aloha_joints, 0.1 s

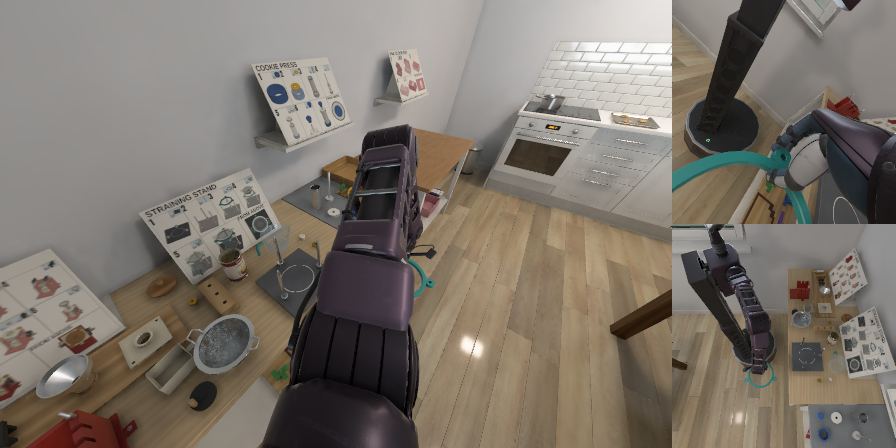R joints 1 107 -109 91 26 59 -10, 4 -465 942, -2 2 -100, 39 92 2, 25, tips 11 14 104, 21 47 106, 5 56 105, -9 36 47, -18 35 43. Torso joints 778. Base. Head -77 40. Camera 67 -87 1508, 17 -74 -65, -98 -22 0
[0.026, 1.865, -1.895, 1.586, 0.455, 1.032, -0.176, 0.30, 0.011, 0.014, 0.104, 0.021, 0.047, 0.106, 0.005, 0.056, 0.105, -0.009, 0.036, 0.047, -0.018, 0.035, 0.043, 0.778, 0.000, 0.000, 0.000, -1.349, 0.701]

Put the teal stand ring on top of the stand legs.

[0.020, 1.961, -1.779, 1.657, 0.508, 1.015, 0.032, 0.12, 0.013, 0.037, 0.098, 0.018, 0.037, 0.102, 0.005, 0.041, 0.099, -0.009, 0.036, 0.046, -0.018, 0.035, 0.043, 0.778, 0.000, 0.000, 0.000, -1.348, 0.701]
